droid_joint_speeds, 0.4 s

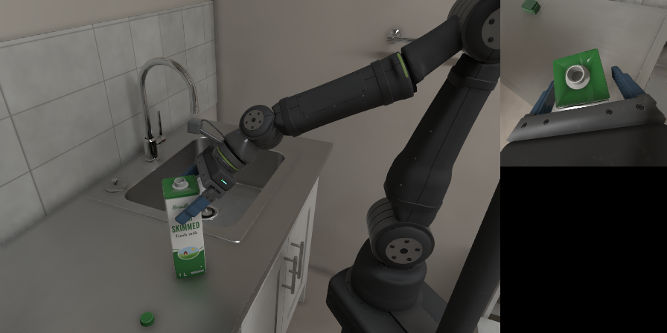R joints -59 -3 119 50 25 117, 190 425 353, 8 76 -64, 99 -10 0, 100. Camera -414 509 783, 80 -32 -50, -36 -93 0

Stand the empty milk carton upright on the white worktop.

[0.17, -0.37, 0.03, -0.31, 0.35, 0.28, 0.09]
